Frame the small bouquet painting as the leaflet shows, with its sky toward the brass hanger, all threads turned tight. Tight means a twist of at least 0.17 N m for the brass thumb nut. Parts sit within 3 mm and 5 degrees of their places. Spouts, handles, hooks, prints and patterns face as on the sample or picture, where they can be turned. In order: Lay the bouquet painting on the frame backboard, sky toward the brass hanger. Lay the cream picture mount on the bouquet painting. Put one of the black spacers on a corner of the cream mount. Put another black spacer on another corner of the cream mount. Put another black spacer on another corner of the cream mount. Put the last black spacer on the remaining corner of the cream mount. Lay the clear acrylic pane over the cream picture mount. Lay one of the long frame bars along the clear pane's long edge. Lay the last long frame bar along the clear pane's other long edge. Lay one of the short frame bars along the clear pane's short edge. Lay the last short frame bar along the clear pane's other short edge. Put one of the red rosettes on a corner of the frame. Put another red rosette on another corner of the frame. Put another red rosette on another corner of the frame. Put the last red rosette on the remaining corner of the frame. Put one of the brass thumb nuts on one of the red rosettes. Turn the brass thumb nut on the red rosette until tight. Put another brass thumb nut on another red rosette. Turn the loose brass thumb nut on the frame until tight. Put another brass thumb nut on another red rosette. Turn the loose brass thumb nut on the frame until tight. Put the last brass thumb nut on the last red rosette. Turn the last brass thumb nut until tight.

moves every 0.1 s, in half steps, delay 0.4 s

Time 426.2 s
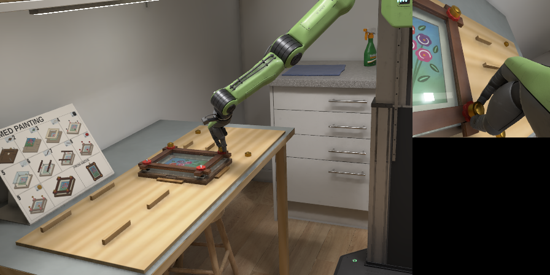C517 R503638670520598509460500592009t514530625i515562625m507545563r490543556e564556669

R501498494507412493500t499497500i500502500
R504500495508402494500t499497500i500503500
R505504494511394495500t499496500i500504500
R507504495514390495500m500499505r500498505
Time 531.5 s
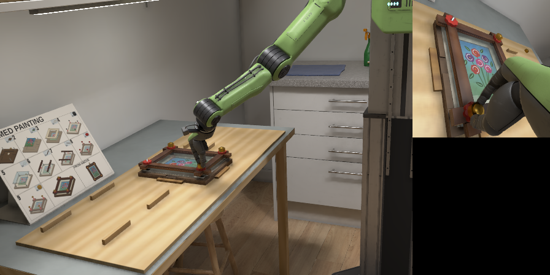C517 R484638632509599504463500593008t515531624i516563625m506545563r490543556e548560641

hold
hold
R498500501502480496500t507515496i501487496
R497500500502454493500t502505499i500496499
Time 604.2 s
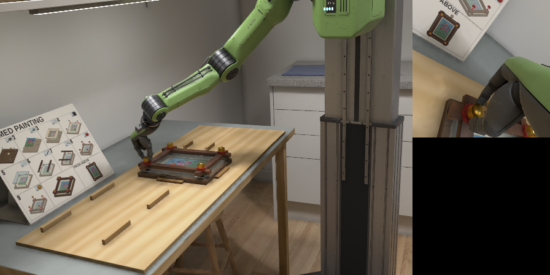C517 R436638656513599511435500576011t515527624i516562626m506544574r490540566e509563662

R503498500499532513500t504511497i501489496m500500497
Rt504513497i502487496m500500497r500500497
R500498500500500500500t504507498i501493498m500500497r500501497
Rm500500497
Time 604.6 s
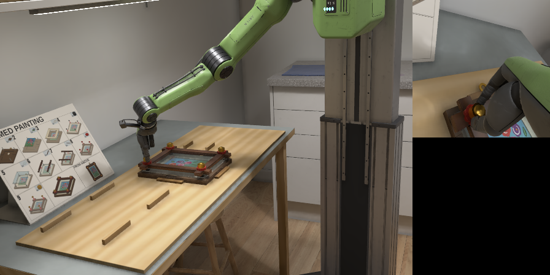C517 R436638656499600500487500599010t513529624i515562625m506544570r490540562e504559653

Rm500500497r500501498
R497498500501486496500t501504499i500496499m500500499r500500499
R496498499503462486500t499500500i500499500m500500502r500499501
R496498499506434477500t499499500i500501500m500500502
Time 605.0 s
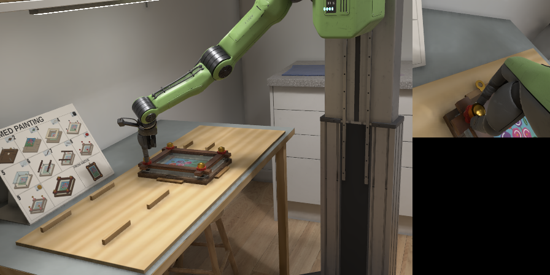C517 R436638656497600500491500600010t514528624i515562625m506544567r490541559e504559652

R496498496511410475500t499498500i500502500
R499500496516396476500t499497500i500503500
R500502494520390480500t500497500i500503500
R503502494523388486500t500499500i500503500m500500502r500500502
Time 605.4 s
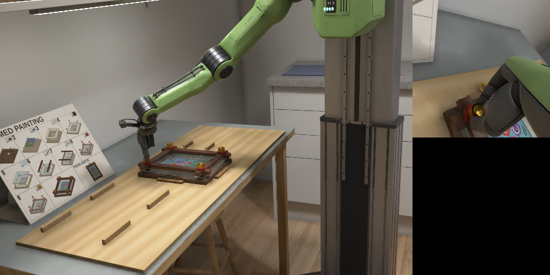C517 R435637656506600503465499593012t514527624i515564626m506544567r490540559e506561656

R504504493524390490500t501500500i500502500r500500504
R506504494527390496500t501501500m500501503r500500505
R508504494527390501500i500501500m500500502r500500504
R510504496527392507500m500500502r500500503
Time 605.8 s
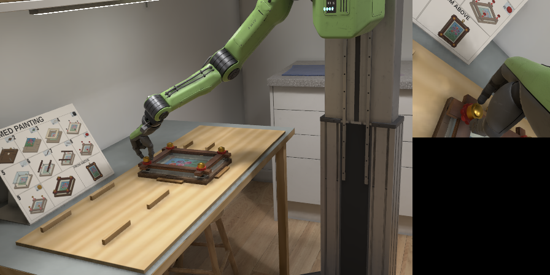C517 R436637656510596526408500539017t514524624i515567626m506544568r490540560e513564671

R510504499524390513500m500500502
R511506503523390517500m500500502
R511506506520394523500m500500502
R509506508516400530500m500500502
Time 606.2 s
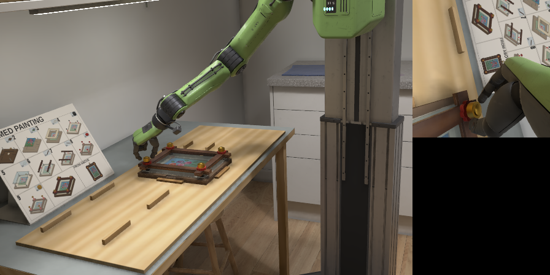C517 R436637655481589542409500459017t514525624i515569626m506544570r490540565e519562687

R507508510511408537500
R509504508507434533500m500500502
R507500504503470517500
R501498501500492506500
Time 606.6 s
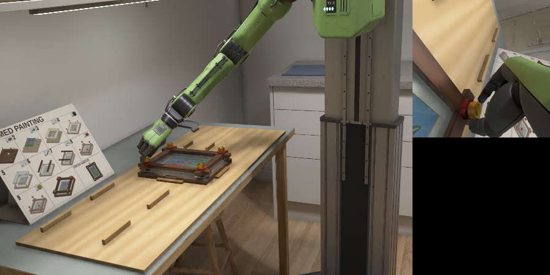C517 R436638655439576523466500406017t514525624i515569626m506544573r490540566e522556699

hold
hold
Rt501505500i500494500
R501500499499502499500
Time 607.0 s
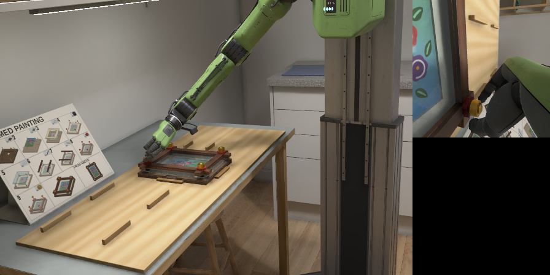C517 R437638656424565504496501400017t514525624i515569626m506544574r490540566e523556699

Rt501505500i500494500
R500500500500504497500t500504500i500499499
R499498499500516492500t500503499i500493498m500500499
R496498496499530482500t501509497i502487496m500500497r500500498
R493496493494554475500t502515495i503481494r500500497
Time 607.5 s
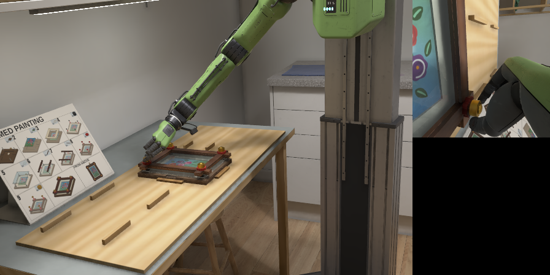C517 R437638656424565504495500400011t515529624i515566626m506544575r490540566e523556699

R493496493490574470500i503483495m500500497
R493494493486588475500t502516495i503483494m500500497r500500497
R494494494483596477500m500500497r500500497
R493494496480598483500m500500497
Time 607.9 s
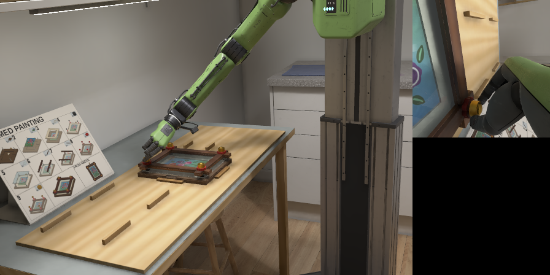C517 R436638656432572515478500402009t515530624i515564625m507544573r490540565e522556699

R493496496479598487500i502483495m500500497r500501497
R493496499477598492500
R494496500476598496500i502484495m500500497r500501497
R493496501476598499500
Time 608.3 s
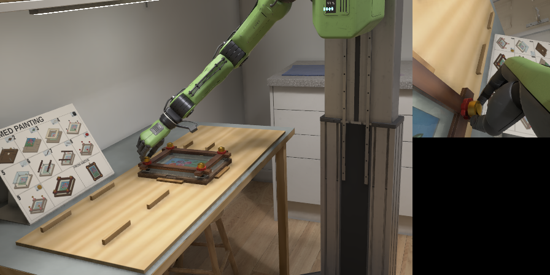C517 R436638656467585540423500437008t514530624i516563625m507544569r490540561e520560691

R494496503476598504500t504516495m500500497r500501498
R497496503477600509500
R497496503480600511500
R499496501482598516500t504517495m500501499r500501499
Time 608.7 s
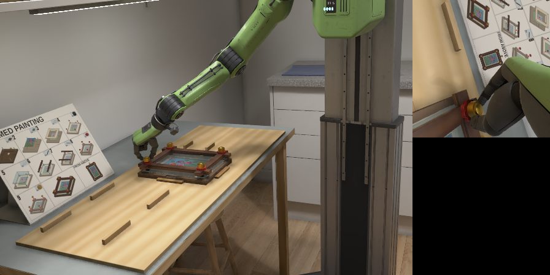C517 R436638656501594535400500504008t514530624i515562625m507544566r490541558e515564676

R499496501484598521500
R500496500487596527500
R501496499490586530500
R499498499494554520500t507518495i502485495
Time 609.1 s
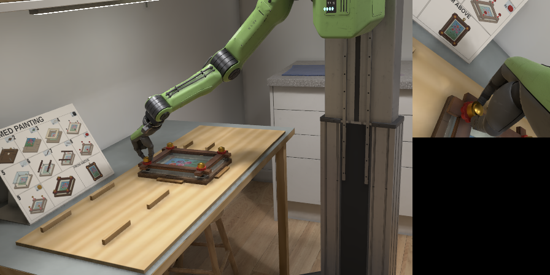C517 R436638656513598513429500571009t513529624i515562625m507544564r490542556e509563662

R496498499497520508500
hold
hold
R493498499501474490500t506513496i502489496
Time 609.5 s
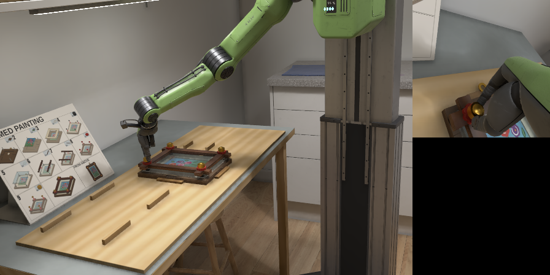C517 R436638656499600501487499599009t512530624i515562625m507545563r490543556e504559653

R490498499503446480500t502504499i501496499
R489498497507418476500t499499500i500501500
R489498494513398476500t498498500i500502500
R493500493516388479500t499497500i500503500
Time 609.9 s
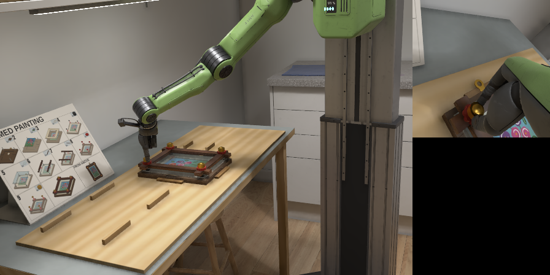C517 R437638656498600500489499599009t513530624i515562625m507545563r490543556e505560653

R499502493520386483500t500497500i500503500
R503502494524388487500t500497500
R506502494527388493500
R507504493527390499500t501500500i500501500m500499504r500499504
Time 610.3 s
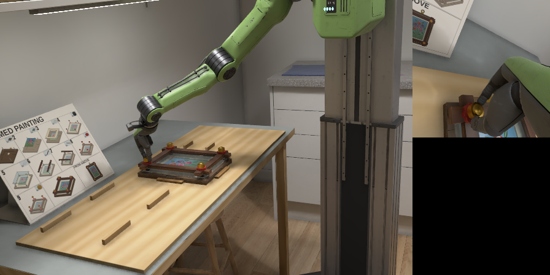C517 R435637656513598512432500574013t512527624i515564625m507545563r490543556e510563665

R508506494527390504500t502500500i500501500m500500506r500499505
R510504499524390510500t502501500m500500506r500499505
R511504500523390514500m500500503r500499505
R511506503520390520500m499500502r500499505
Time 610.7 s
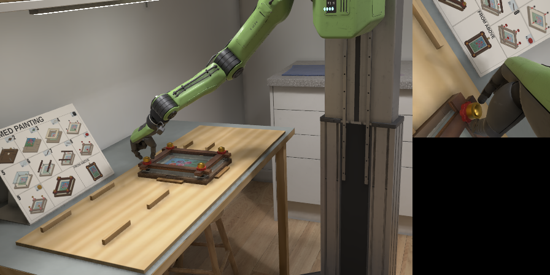C517 R436637656500593537400500499017t512524624i515567626m507545563r490543556e517564681

R510506507517394525500t501500500m499500502r500499504
R509508508514402534500r500499503
R509506511510418538500m500500502
R509502508504452527500m500500502
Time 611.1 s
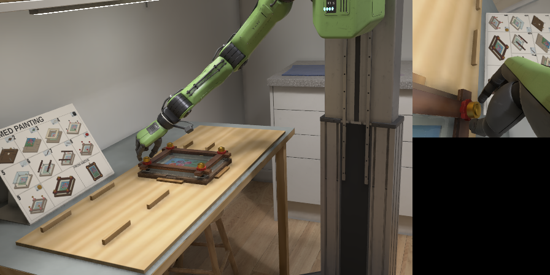C517 R436637655459583537433500426017t514525624i515568626m507545569r490541562e521558696

Rm500500502
Rm500500502
R501500499500500500500
Rm500499501
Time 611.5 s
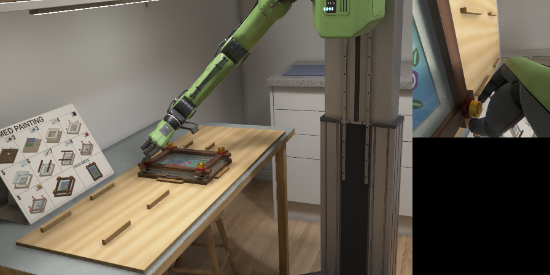C517 R437638656425566506492500400017t515525624i515569626m506544571r490540566e523556699

R500500500m500499501
Rt500504500i500495500
Ri500494500
R500500500500502500500t500504500i500494500
Rt500504500i500499499
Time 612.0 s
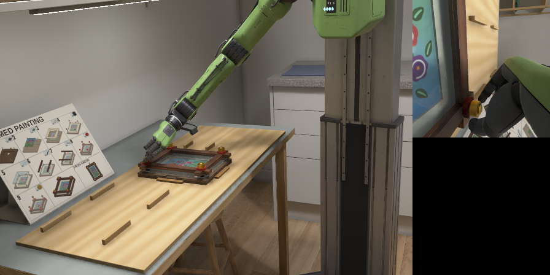C517 R437638656424565503496500400016t515525624i515569626m506544574r490540566e523556699

R500500500500504497500t500504500i500499499
R499498499499516490500t500503499i501493498
R496496496499532482500t501508498i502486497m500500498r500500498
R493496493494554475500t502514495i503480494m500500497r500500497
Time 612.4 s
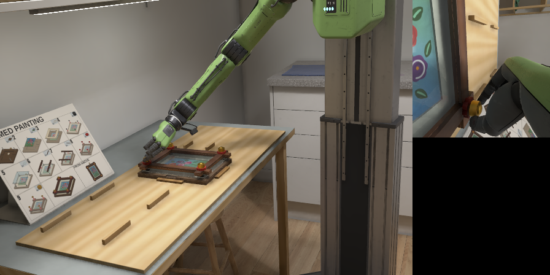C517 R437638656424565504495500400011t515529624i515565626m506543574r490540566e523557699

R493496493490574470500t502516495i503480494m500500497
R493496496484588473500m500500497r500500497
R493496496483596477500m500500497r500500497
R492496497482598482500m500500497
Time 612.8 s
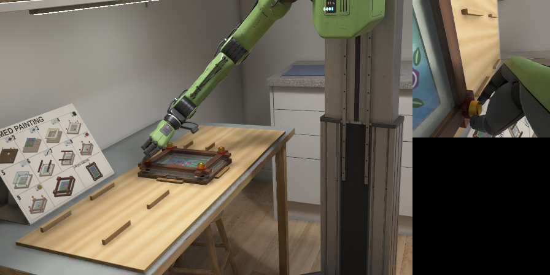C517 R436638655436574519472500404009t515530624i516563625m506543572r490540564e522556699

R492496500480598486500t502517495m500500497r500500497
R493496501477598492500
R494496503476598496500m500500497r500501497
R493496504476598499500
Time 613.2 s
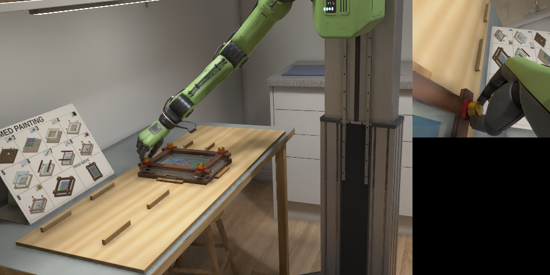C517 R436638655472587541417499444009t515529624i516562626m506543569r490540561e520561691

R496498504477598503500m500500497r500501498
R497498506477598509500
R497498506480598511500
R500498506482598516500i502483494m500501499r500501499
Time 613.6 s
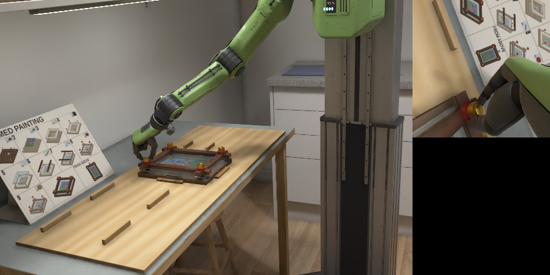C517 R436638656504594533401500514009t515529624i516562626m506544566r490541558e515564676

R501498504486598520500
R503498503487596527500
R504498501490588530500
R503498500494554520500
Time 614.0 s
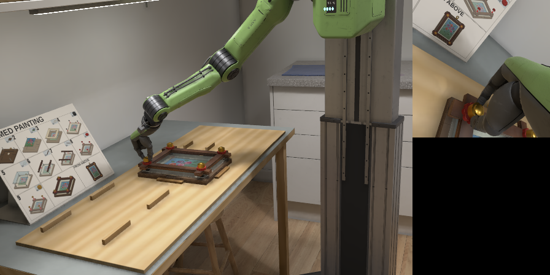C517 R436638656512599510436500577009t514529624i515562626m507544564r490542557e509563662

Rt506517494r500501500
hold
hold
R494498500501474490500t501509498i501491498
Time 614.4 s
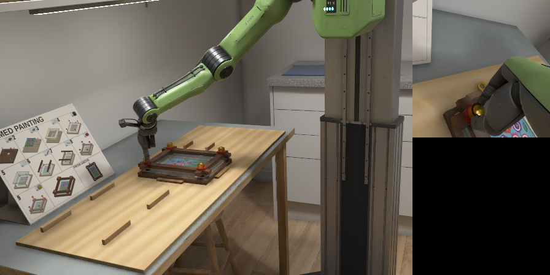C517 R436638656497600500490500599009t513530624i515562626m507544563r490542556e504559653

R493498499504446479500t498500500i500500501r500499500
R493498499508418475500t498498500i500501500
R494500497513398476500t498497500i500502499
R499502496517390480500t499496500i500503499
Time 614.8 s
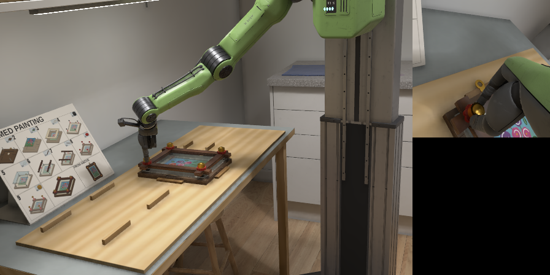C517 R436638656500600501485499599009t516530624i515563626m507544563r490543556e505560653

R500502494520390483500t499497500i500503499
R503502494524390487500t500498500i500504500m500500502r500500501
R504504493527390493500t501500500i500502500m500499505r500499505
R506504494527390499500m500498507r500498506
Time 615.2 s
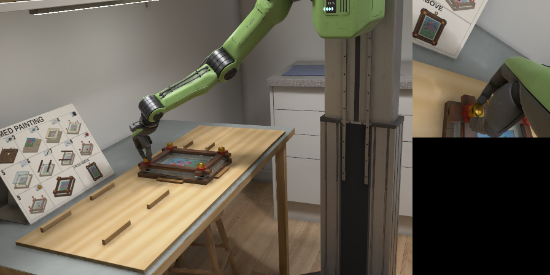C517 R436637656513598515424499565014t514526624i515566626m507544563r490542556e510564666

R510506496527390504500m500499507r500498506
R510504499525390508500m500499504r500499505
R511504500524390516500m500500502r500500504
R510506504520392520500m500500502
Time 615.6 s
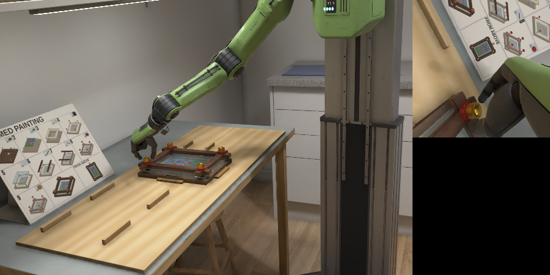C517 R436637655495592539401500489016t514525624i515569625m507543568r490541560e517564681

R510506507517396525500
R507508510514404534500
R509506511510418538500m500501501
R507502507504450527500
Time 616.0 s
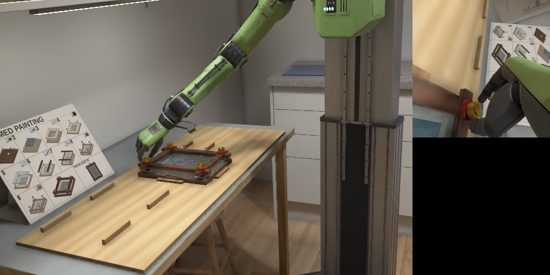C517 R436638655453582534441500419016t514525624i515569625m507542572r490540565e521558696

Rm499501501
R501498499
hold
R500500500t501503500i500495500
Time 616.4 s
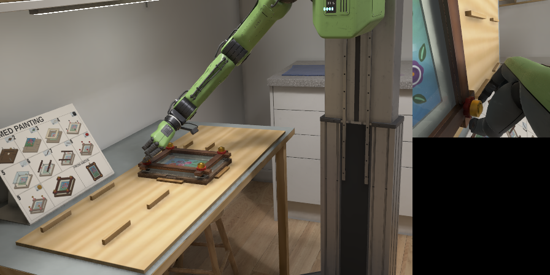C517 R437638656424565504494500400016t515525624i515569625m507543573r490540566e523557699

Rt501504500
Ri500494500
Rt500503500i500499499
R500500500500504497500t500501500
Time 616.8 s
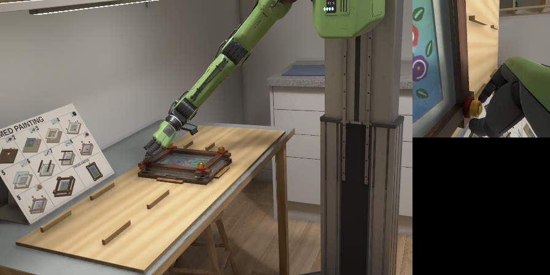C517 R437638656424565504495500400015t515526624i515568626m506543574r490540566e523557699

R499498499499516490500t500505499i501492498
R496496496499532482500t501508498i502488498m500500497r500500497
R493496493494554475500t501506498i501490498
R493496493490574470500t501506498m500500497r500500497
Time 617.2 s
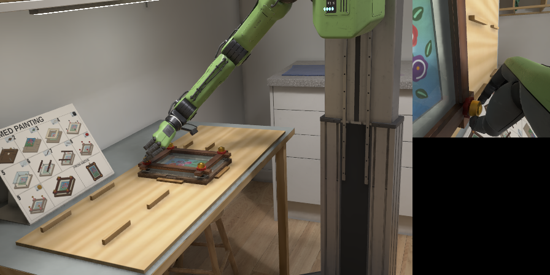C517 R437638656424565504494500400012t515528624i515566625m506544574r490540566e523557699

R493496493484588473500t501507498m500500497r500500497
R493496496483594477500t501509498i501492498m500500497
R493494496482598482500t501511497i501490497m500500497r500500497
R492496497480600486500t502512497i502489497m500500497r500501497
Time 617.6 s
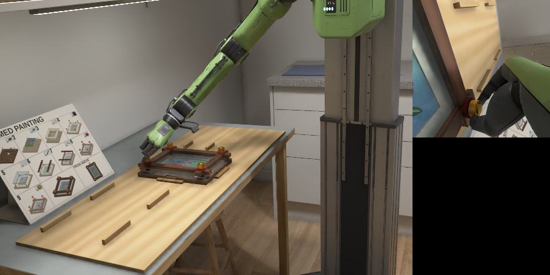C517 R436638656443578526458500409010t515529624i516563625m506544571r490540563e521556698

R492496500477598492500t502514496i502487496m500500497
R493496501476598496500t503515496i503485496m500500497r500501497
R493496504476598499500t503516495i502485495m500500497r500501498
R494496506476598504500t504517495i502484495
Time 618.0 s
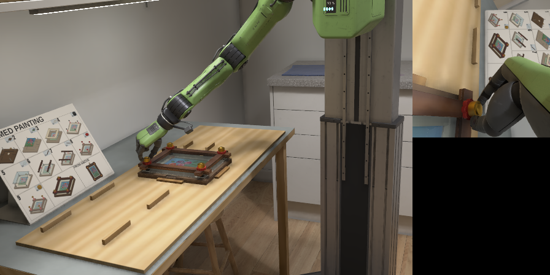C517 R436638656482589542408500460009t514529624i515563625m506544568r490541559e519562687

R497496506477598509500m500501498r500501499
R499496504480600511500
R499496504482600516500
R500498503486598520500
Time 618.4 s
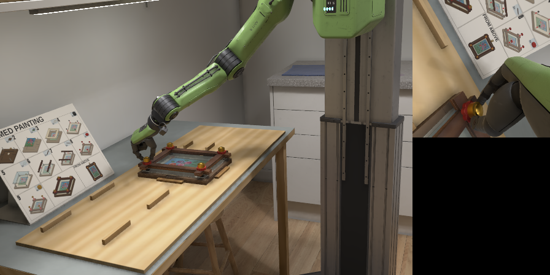C517 R436638656509596527405500532009t514529624i516562625m506544564r490542557e514564673

R503498503487594527500
R504498501490586530500
R503498500494554520500
R500498500499520507500
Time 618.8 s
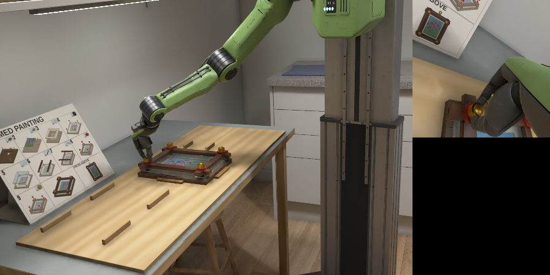C517 R436638656510599506451500587009t513529624i515562625m506545563r490543556e507562659

hold
Rt506517495r500501500
R497498500500496500500t505513496i502488496
R496498499501474490500t501504499i500496499r499500500
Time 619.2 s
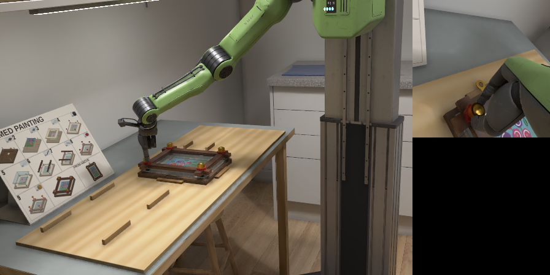C517 R436638656497600500491500600009t513530624i515562625m506545563r490543556e504559653

R493498499504448479500t499499500i500501500r500499500
R493498499508420475500t499498500i500502500
R496500496513400476500t499497500i500503500
R501502496517392480500t499497500i500503500
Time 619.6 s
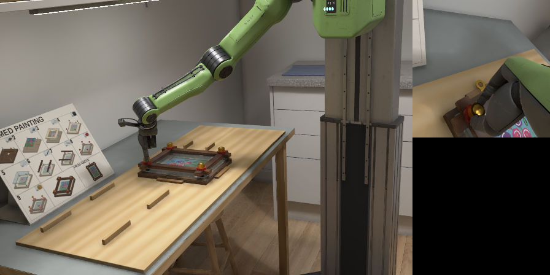C517 R436638656500600501483499599010t515529624i515563625m506545563r490543556e505560654

R501502496520390483500
R503502494524390487500t501500500i500502500m500498503r500499504
R506504492525390491500m500498507r500498506
R507504493527390499500m500498508r500498507
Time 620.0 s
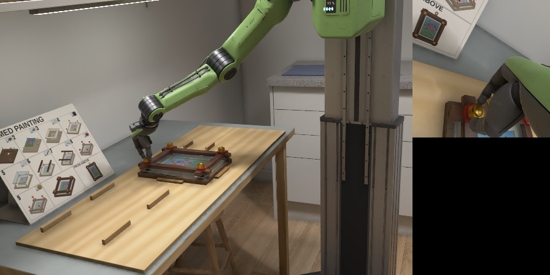C517 R436637656513598515425499566015t514526624i515566626m506545563r490542556e510564666

R508506494527390504500t501500500m500500504r500499506
R510504499525390508500m500500502r500500504
R513504501524390516500m500500502
R510506504520392520500r500500501
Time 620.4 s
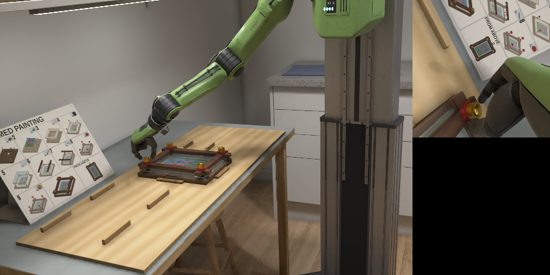C517 R436637655495592539401500489015t514525624i515568626m506542569r490540561e517564681

R510508507517396525500m500500502r500500501
R507508510514404534500m500501502
R507504510510418538500
R507502507504450527500
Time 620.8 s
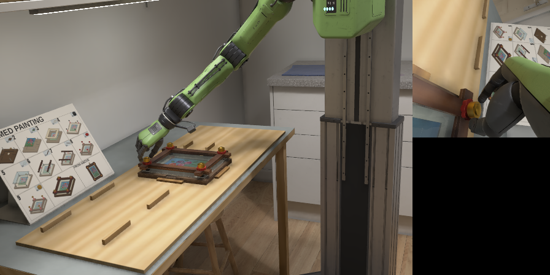C517 R436638655454582534441500420015t515525624i515569626m506542571r490540565e521558696

Rm500501501
R501498499
hold
Rt500503501i500495500m500500501
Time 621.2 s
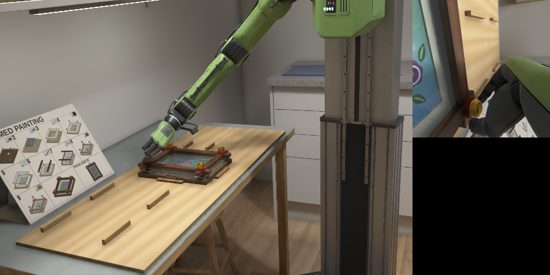C517 R437638656424565505494500400016t515525624i515569626m506543573r490540566e523557699

Rt500504501i500494500
Rt500505500i500494500
Rt500506499i500499499
R500500500500504497500t500506499
R497500497499516490500t500507499i501491498m500500499r500500499
